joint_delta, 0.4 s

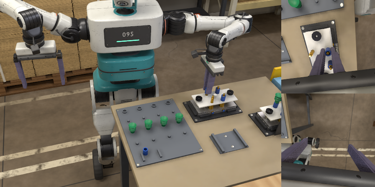R joints -12 126 31 105 -52 95 -150, 370 -348 256, 0 0 -100, 0 -100 0, 128. L joints 84 85 -72 133 -82 99 -35, 308 338 89, 0 0 -100, -99 -10 0, 19. Torso joints 338. Base. Camera 1365 -159 991, -76 14 -64, 17 99 1

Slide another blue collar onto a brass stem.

L487503492503485485498481 B500500500
